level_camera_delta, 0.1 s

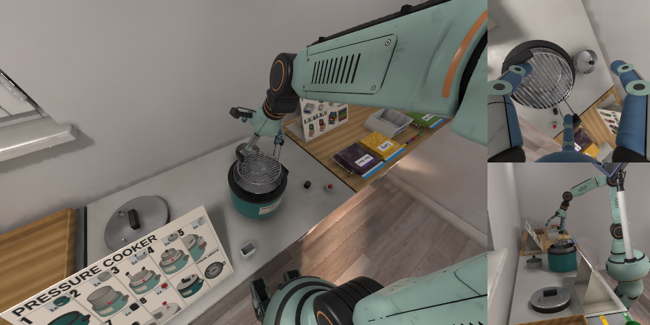R 38 356 406, -23 91 35, 51 -20 84, 131, tips 0 -69 147, 66 39 146, -65 37 147. Base. Camera 1511, 0 76 65, 100 0 0

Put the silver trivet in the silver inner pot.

R502508500500498502511t500479493i500500500m477526483
